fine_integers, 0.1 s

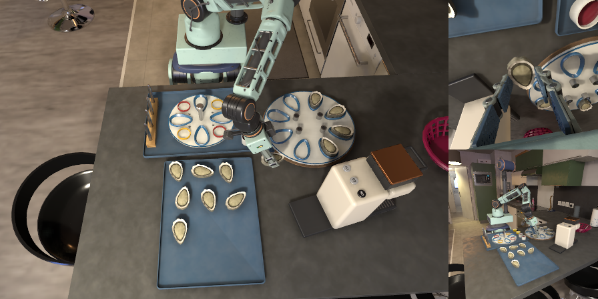R 536 219 100, -5 40 -91, -99 -14 -1, 43. Base. Camera 1064 61 973, -54 1 -84, 3 100 -1
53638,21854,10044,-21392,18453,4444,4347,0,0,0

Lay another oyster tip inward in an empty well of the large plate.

47784,24483,9780,-22691,17195,4898,4047,0,2,0
